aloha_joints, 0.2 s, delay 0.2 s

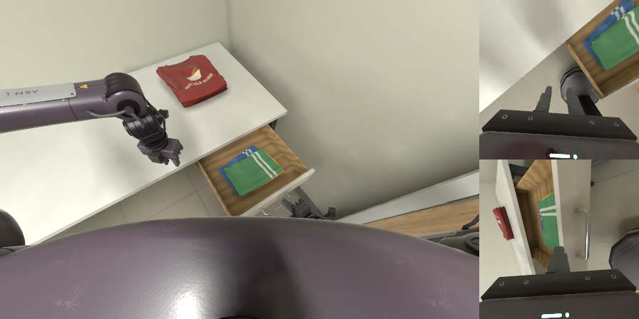R joints 34 65 -123 112 47 -15 -42, 299 -179 815, 66 43 -62, -53 -33 -78, 0. L joints 98 56 -114 118 -73 -5 -40, 398 233 974, 0 1 -100, -18 -98 -1, 29. Torso joints 828. Base. Head 0 62. Camera 118 0 1520, 47 0 -88, 0 -100 0
[1.702, 0.980, -1.981, 2.056, -1.274, -0.080, -0.702, 0.26, 0.589, 1.135, -2.144, 1.951, 0.813, -0.254, -0.741, 0.00, 0.828, 0.000, 0.000, 0.000, 0.001, 1.081]

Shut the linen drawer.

[1.702, 0.980, -1.981, 2.056, -1.273, -0.080, -0.702, 0.26, 0.543, 1.025, -2.110, 1.794, 0.816, -0.245, -0.677, 0.00, 0.828, 0.000, 0.000, 0.000, 0.001, 1.080]
